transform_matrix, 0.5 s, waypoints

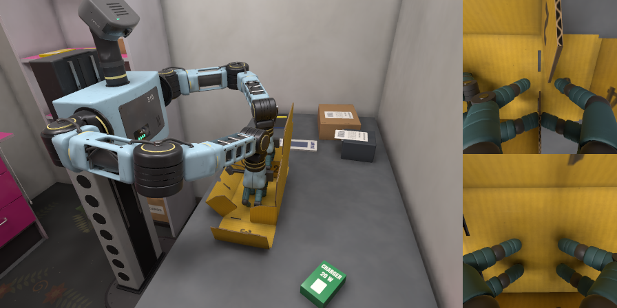R 463 -17 779, 0 0 -100, -1 100 0, 40, tips 19 -28 112, 19 28 112, -19 28 112, -19 -28 112. L 463 123 815, 1 0 -100, -1 100 0, 31, tips 19 27 131, 19 -20 130, -19 -6 107, -19 7 107. Base. Camera 622 -659 1342, -29 82 -50, 95 30 -7
right matrix: -1.000 -0.006 0.001 0.463 -0.006 1.000 0.000 -0.017 -0.001 0.000 -1.000 0.779; gripper: 0.040; thumb: 0.019 -0.028 0.112; index: 0.019 0.028 0.112; middle: -0.019 0.028 0.112; ring: -0.019 -0.028 0.112
left matrix: -1.000 -0.011 0.009 0.463 -0.011 1.000 -0.001 0.123 -0.009 -0.002 -1.000 0.815; gripper: 0.031; thumb: 0.019 0.027 0.131; index: 0.019 -0.020 0.130; middle: -0.019 -0.006 0.107; ring: -0.019 0.007 0.107
base: 0.000 0.000 0.000

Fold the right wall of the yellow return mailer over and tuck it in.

right matrix: -1.000 -0.014 0.003 0.463 -0.014 1.000 0.002 -0.017 -0.003 0.002 -1.000 0.799; gripper: 0.049; thumb: 0.019 -0.032 0.115; index: 0.019 0.036 0.115; middle: -0.019 0.032 0.114; ring: -0.019 -0.030 0.114
left matrix: -1.000 -0.018 0.002 0.459 -0.018 1.000 -0.001 0.121 -0.002 -0.002 -1.000 0.811; middle: -0.019 0.004 0.098; ring: -0.019 -0.003 0.098
